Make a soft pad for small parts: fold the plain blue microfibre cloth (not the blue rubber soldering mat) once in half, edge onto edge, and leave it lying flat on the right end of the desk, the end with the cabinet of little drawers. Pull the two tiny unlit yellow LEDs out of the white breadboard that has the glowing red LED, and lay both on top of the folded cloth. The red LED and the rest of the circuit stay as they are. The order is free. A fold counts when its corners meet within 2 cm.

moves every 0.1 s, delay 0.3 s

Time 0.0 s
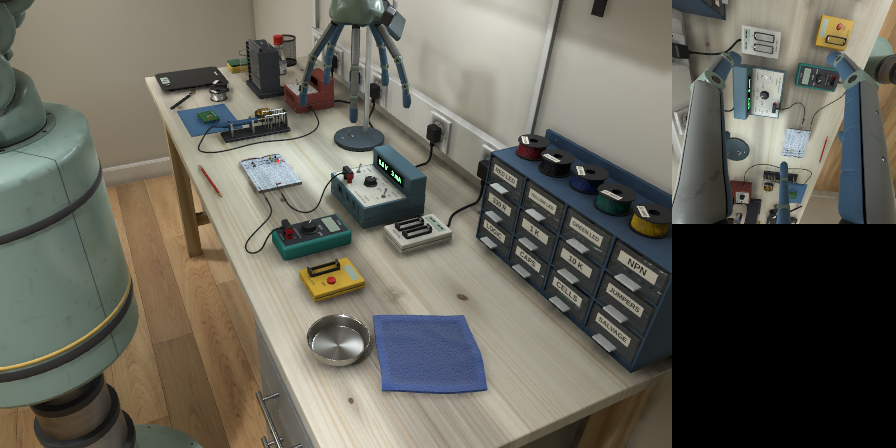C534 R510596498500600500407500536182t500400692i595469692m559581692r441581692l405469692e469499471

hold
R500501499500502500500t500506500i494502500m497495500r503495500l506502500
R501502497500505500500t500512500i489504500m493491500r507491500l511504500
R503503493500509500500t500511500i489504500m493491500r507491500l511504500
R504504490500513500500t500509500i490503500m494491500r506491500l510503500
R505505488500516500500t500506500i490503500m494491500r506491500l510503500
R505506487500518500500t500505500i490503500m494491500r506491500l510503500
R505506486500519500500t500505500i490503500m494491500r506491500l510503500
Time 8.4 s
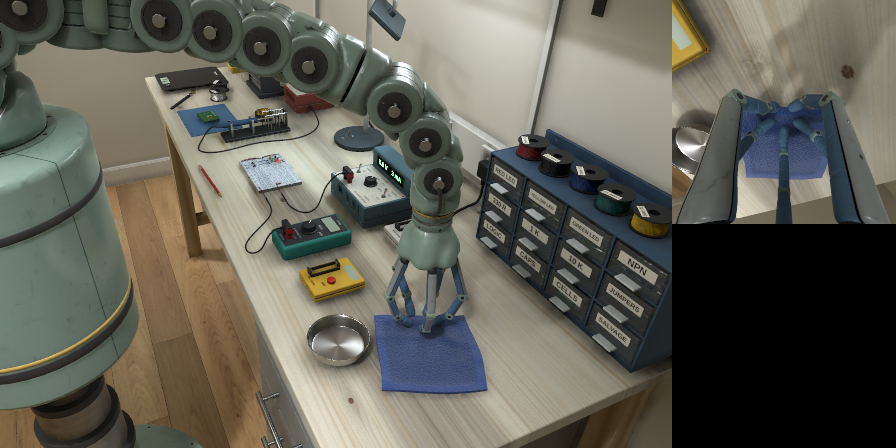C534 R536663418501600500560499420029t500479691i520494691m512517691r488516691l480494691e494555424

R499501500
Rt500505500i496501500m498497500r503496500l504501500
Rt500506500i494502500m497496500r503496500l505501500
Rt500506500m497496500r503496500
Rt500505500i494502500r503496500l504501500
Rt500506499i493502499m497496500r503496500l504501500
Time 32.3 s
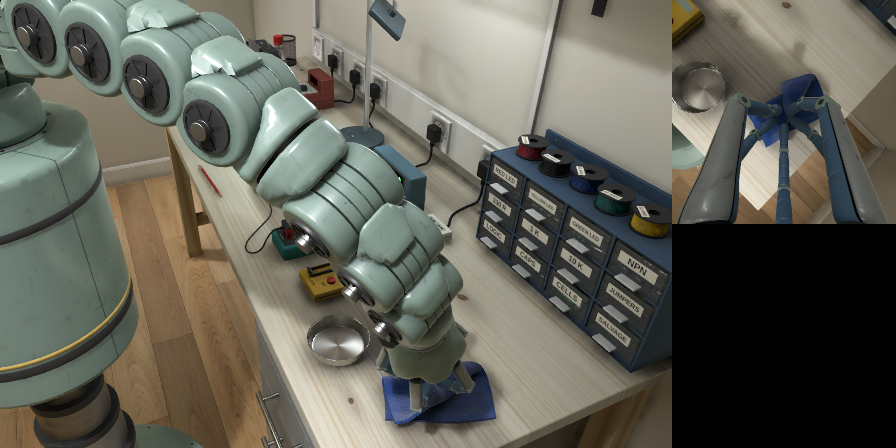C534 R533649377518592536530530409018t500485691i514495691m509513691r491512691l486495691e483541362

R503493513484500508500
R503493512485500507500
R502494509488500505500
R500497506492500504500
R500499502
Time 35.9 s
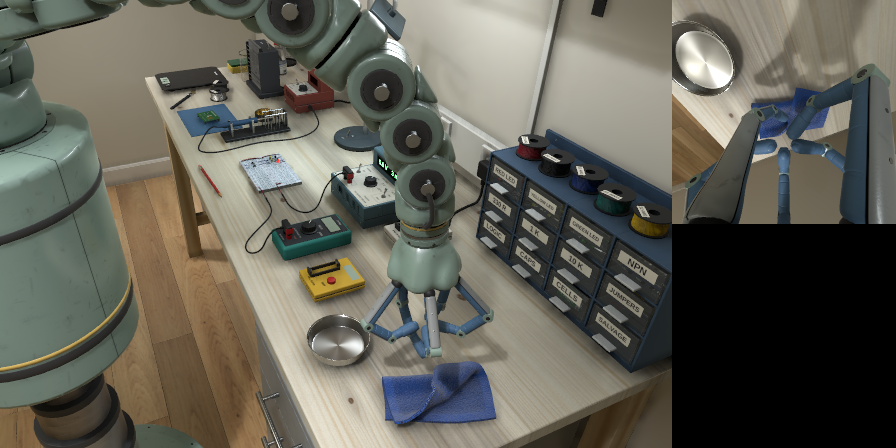C534 R532650388510599494565489425008t500500692i515495633m509512634r491512633l485495634e490532397

R496508505497483496500
R498508506497483496500
R497508504497483497500
R496507505497483497500
R499507504498486497500
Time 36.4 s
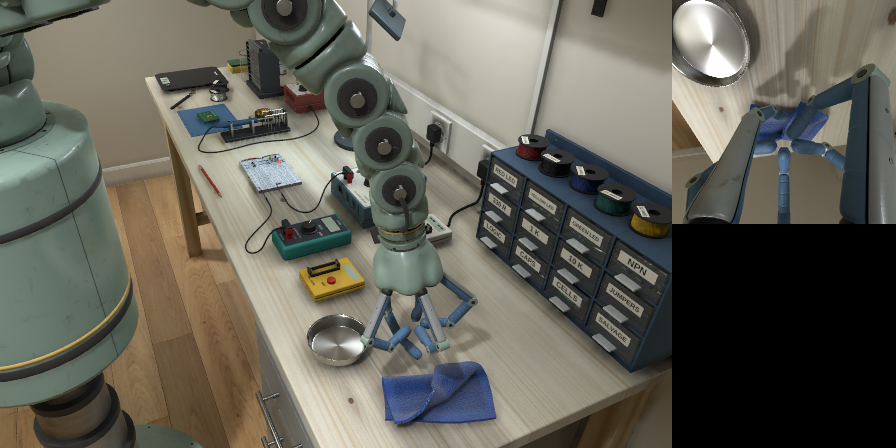C534 R531654391519598492585480451008t500500692i515495633m509512634r491512633l485495634e486534401

R499508502498490498500
R501513501
R502516501
R505515500
R508511498
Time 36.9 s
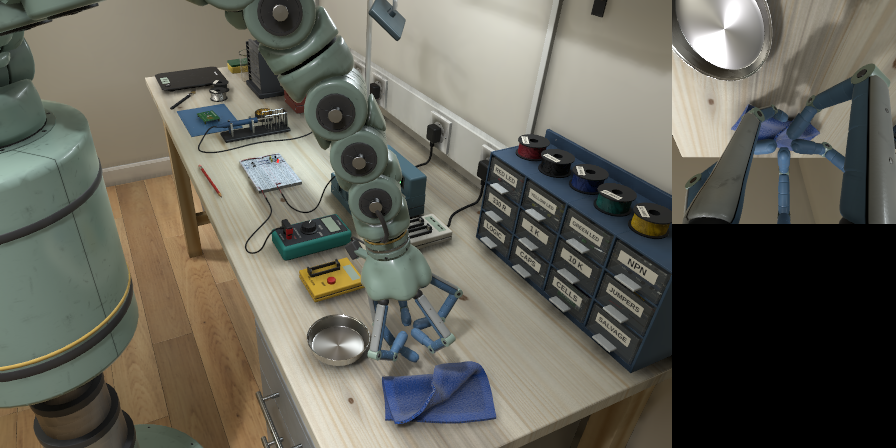C534 R530658393525597493593474475008t500500692i515495633m509512634r491512633l485495634e485537402

R510506497
R510502497
R511499498
R511496498
R510495498t500499500
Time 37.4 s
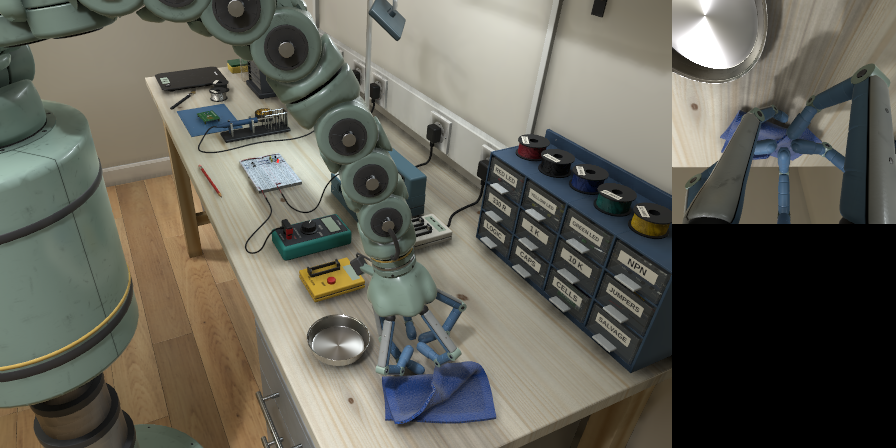C534 R534664392525597493593474475009t500501691i515495633m509512634r491512633l485495634e487543399

R508495499
hold
R501499500
hold
hold
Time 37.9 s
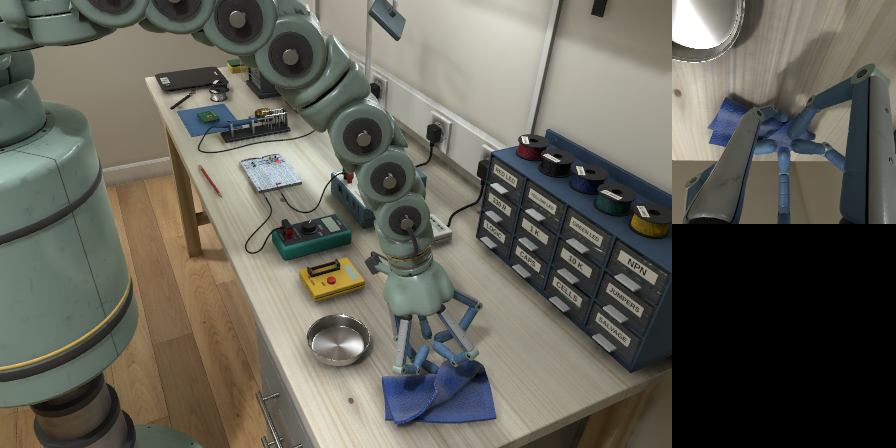C534 R539662391525597493593474474008t500500691i515495633m509512634r491512633l485495634e488543398

hold
R502504501
R504507501
R508505501
R511500500
R511495499
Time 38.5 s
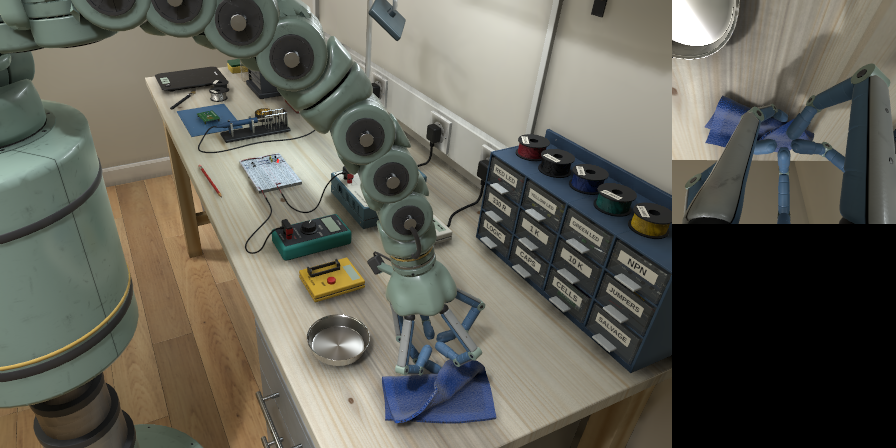C534 R540664391525597493593474475008t500500691i515495633m509512634r491512633l485495634e489545398

R509491498
R508487497
R507486495
R506487494
R505489494e498496492
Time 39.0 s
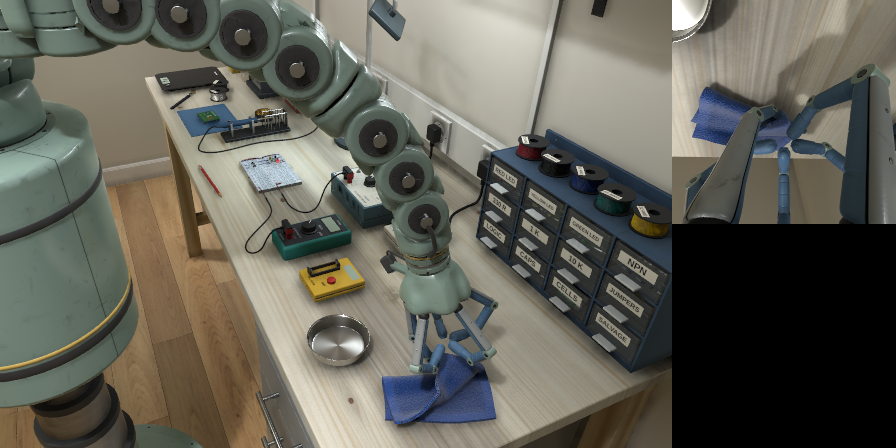C534 R545661391525597493593474475008t500500691i515495633m509512634r491512633l485495634e490545397

R503494496e498499493
Re500500497
hold
hold
hold
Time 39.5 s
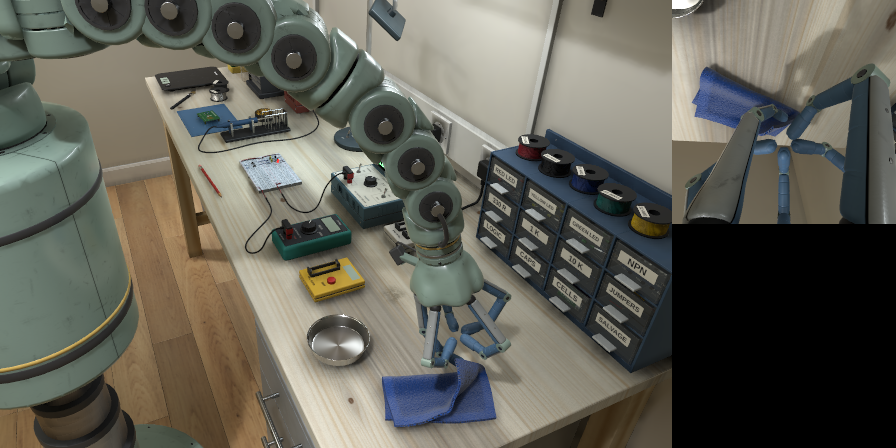C534 R547656388525596493593474475008t500500691i515495633m509512634r491512633l485495634e490543395

hold
hold
R495500493500499500500
R489500485500498500500
R482499476500497500500
R478499470500496500500
